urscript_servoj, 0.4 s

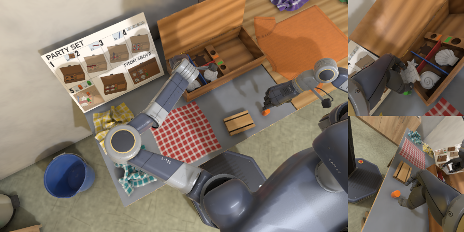R joints 98 78 -93 131 107 -70 -51, 267 -205 87, 0 0 -100, 17 99 0, 28, tips 15 17 125, 15 77 125, 6 44 74, -10 40 66, -22 39 60. L joints 30 100 -98 91 72 -54 49, 564 56 124, 0 0 -100, -94 35 0, 29, tips 15 -16 125, 15 -75 125, 6 -45 63, -10 -43 56, -22 -42 51. Torso joints 484. Base. Camera 162 301 946, 29 -14 -95, -47 -88 -1
servoj([1.7052, 1.3688, -1.6311, 2.2861, 1.8653, -1.2230, -0.8921]) # right
rq_move(181) # right
set_thumb([0.015, 0.017, 0.125]) # right
set_index([0.015, 0.077, 0.125]) # right
set_middle([0.006, 0.044, 0.074]) # right
set_ring([-0.010, 0.040, 0.066]) # right
set_little([-0.022, 0.039, 0.060]) # right
servoj([0.5284, 1.7443, -1.7159, 1.5845, 1.2634, -0.9450, 0.8589]) # left
rq_move(178) # left
set_thumb([0.015, -0.016, 0.125]) # left
set_index([0.015, -0.075, 0.125]) # left
set_middle([0.006, -0.045, 0.063]) # left
set_ring([-0.010, -0.043, 0.056]) # left
set_little([-0.022, -0.042, 0.051]) # left
set_torso([0.484])
set_base([0.000, 0.000, 0.0000])

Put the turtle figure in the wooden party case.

servoj([1.7050, 1.3694, -1.6297, 2.2863, 1.8665, -1.2236, -0.8916]) # right
rq_move(182) # right
set_thumb([0.015, 0.017, 0.124]) # right
set_middle([0.006, 0.044, 0.075]) # right
servoj([0.4895, 1.6956, -1.6788, 1.4751, 1.4598, -0.8600, 0.4127]) # left
rq_move(218) # left
set_thumb([0.017, -0.031, 0.122]) # left
set_index([0.016, -0.061, 0.123]) # left
set_ring([-0.011, -0.043, 0.056]) # left
set_base([0.000, 0.000, -0.0001])
